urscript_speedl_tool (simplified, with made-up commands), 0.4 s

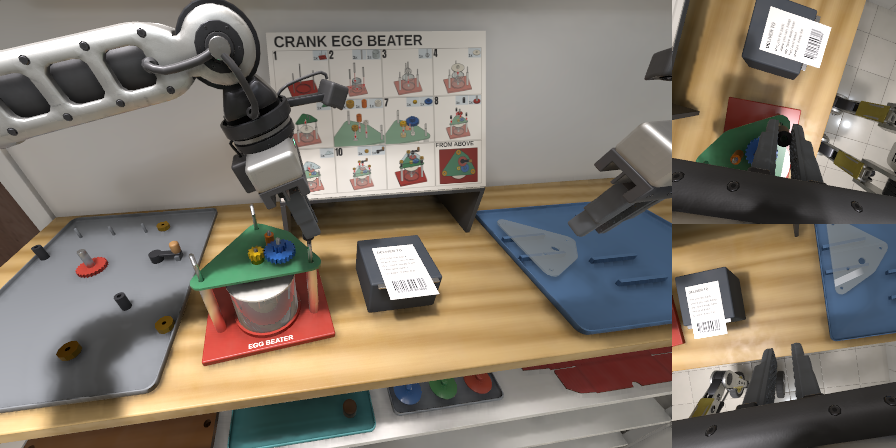R 290 191 256, -7 94 33, 98 0 20, 18. L -35 223 297, 30 95 6, 20 0 -98, 14. Base. Camera 419, 0 60 80, 100 0 0

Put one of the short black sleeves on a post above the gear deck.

right: speedl(in_tool([0.000, 0.000, 0.000, 0.00, 0.00, 0.00]), a=5)
right: rq_move(213)
left: speedl(in_tool([-0.002, 0.000, 0.010, 0.00, 0.00, 0.00]), a=5)
left: rq_move(254)
set_base([0.000, 0.000, 0.000])
